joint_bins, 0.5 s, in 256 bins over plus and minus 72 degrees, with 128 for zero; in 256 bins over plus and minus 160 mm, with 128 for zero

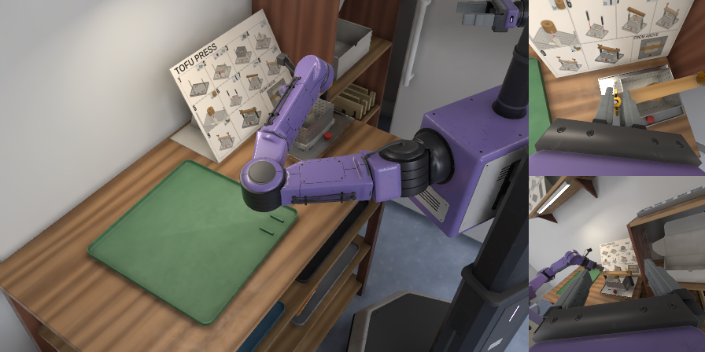R joints 146 112 63 142 115 44 -24, 404 -208 378, 60 80 -7, 78 -60 -18, 94. L joints 71 71 117 128 32 98 27, 518 265 166, 57 2 -82, 5 -100 1, 16. Torso joints 701. Base. Camera -496 880 1055, 63 -34 -70, -47 -88 0

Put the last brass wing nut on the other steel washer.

128 128 128 128 128 128 128 255 126 128 127 128 127 126 130 0 128 128 128 128
